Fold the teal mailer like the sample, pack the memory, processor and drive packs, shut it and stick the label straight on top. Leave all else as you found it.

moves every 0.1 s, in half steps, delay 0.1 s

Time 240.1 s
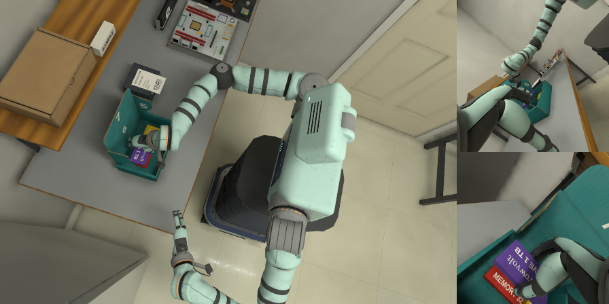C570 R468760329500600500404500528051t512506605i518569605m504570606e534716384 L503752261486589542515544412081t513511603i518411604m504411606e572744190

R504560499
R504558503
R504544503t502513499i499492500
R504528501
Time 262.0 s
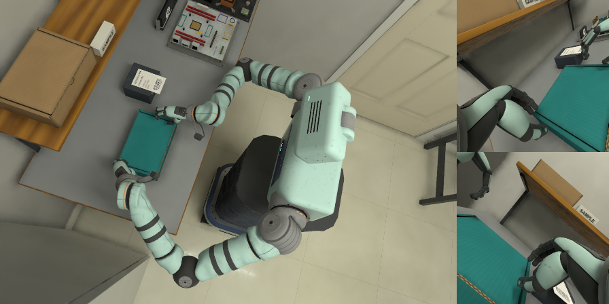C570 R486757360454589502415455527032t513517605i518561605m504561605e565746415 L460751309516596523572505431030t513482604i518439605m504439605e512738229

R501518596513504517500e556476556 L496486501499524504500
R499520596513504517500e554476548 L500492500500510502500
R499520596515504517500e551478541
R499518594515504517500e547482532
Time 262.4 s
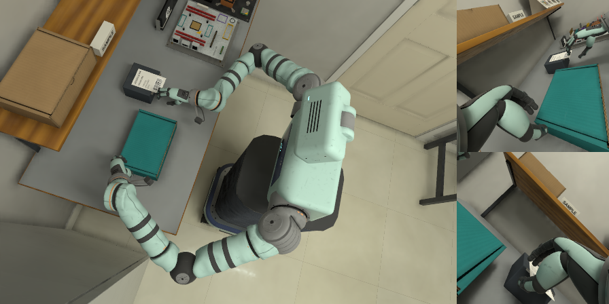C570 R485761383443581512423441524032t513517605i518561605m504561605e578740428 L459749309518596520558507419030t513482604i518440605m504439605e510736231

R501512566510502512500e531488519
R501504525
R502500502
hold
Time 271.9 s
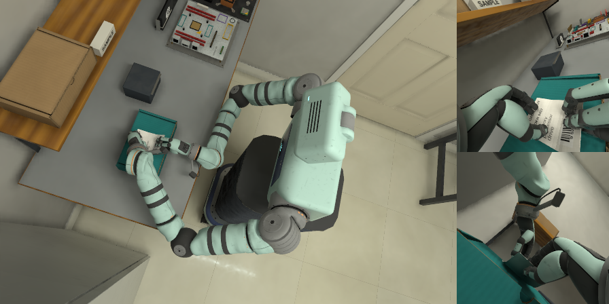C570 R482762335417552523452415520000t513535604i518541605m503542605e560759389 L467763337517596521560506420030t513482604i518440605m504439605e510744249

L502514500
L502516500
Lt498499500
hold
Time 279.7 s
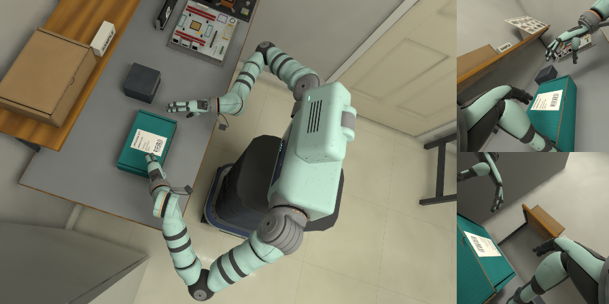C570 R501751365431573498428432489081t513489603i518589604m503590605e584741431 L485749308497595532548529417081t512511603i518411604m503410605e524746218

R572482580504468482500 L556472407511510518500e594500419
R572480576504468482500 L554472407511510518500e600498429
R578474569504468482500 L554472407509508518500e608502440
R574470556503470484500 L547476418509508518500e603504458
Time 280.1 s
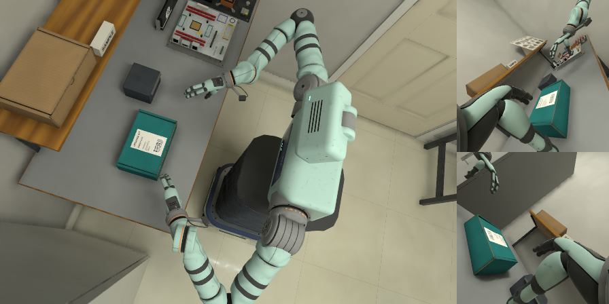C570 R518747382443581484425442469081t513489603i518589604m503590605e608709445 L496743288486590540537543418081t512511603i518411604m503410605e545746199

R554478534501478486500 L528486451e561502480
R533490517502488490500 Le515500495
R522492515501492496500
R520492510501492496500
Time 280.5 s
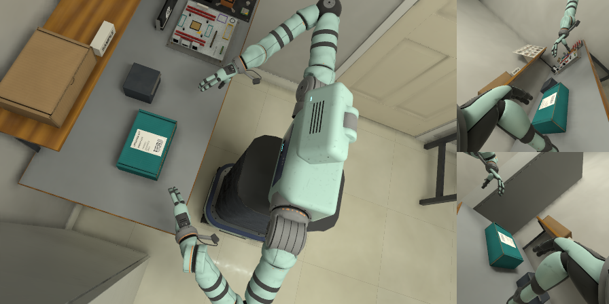C570 R528743388453585478426448457081t513489603i518589604m503590605e622689443 L501741279481588543532547418081t512511603i518411604m503410605e559747194

R523492507501492494500
R525488507501492496500 L505496497500500502500
R527486509501492496500
R524486511501494496500
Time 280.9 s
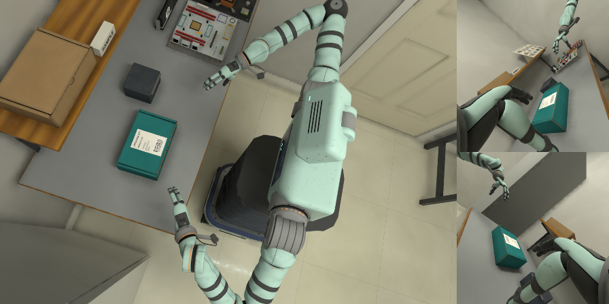C570 R533742390458587476427452452081t513489603i518589604m503590605e628687441 L501741279481588543532547418081t512511603i518411604m503410605e559747194

R517490508500496498500
hold
hold
hold
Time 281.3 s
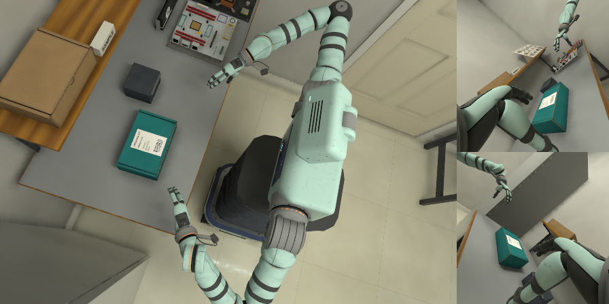C570 R536741392460588475427453450081t513489603i518589604m503590605e633689440 L501741279481588543532547418081t512511603i518411604m503410605e559747194

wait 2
R504496499
hold
R504496499
hold
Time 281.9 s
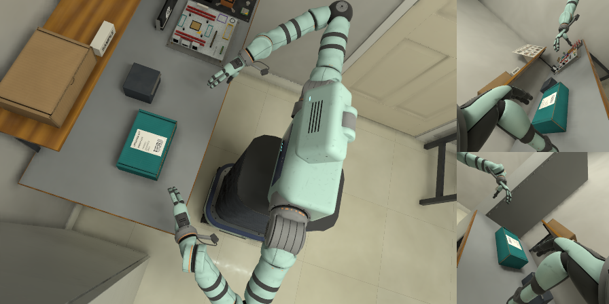C570 R536741392460588475427453450081t513489603i518589604m503590605e633689440 L501741279481588543532547418081t512511603i518411604m503410605e559747194

hold
hold
hold
hold
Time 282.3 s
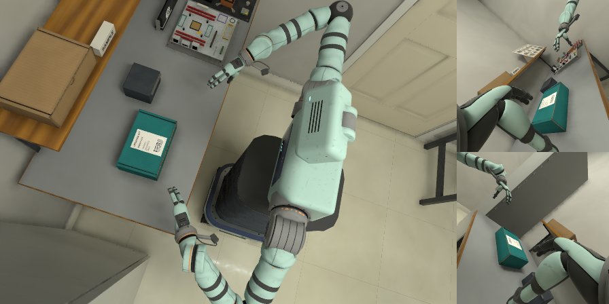C570 R536741392460588475427453450081t513489603i518589604m503590605e634689440 L501741279481588543532547418081t512511603i518411604m503410605e559747194

hold
hold
hold
hold
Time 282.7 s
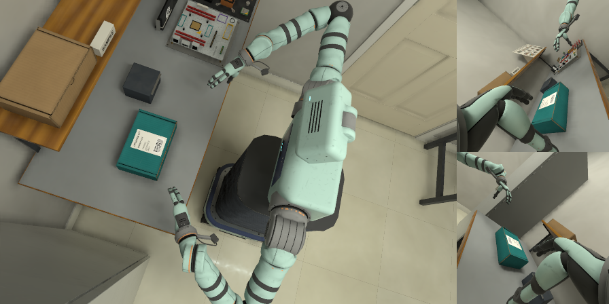C570 R536740392460588475427453450081t513489603i518589604m503590605e634689440 L501741279481588543532547418081t512511603i518411604m503410605e559747194

done
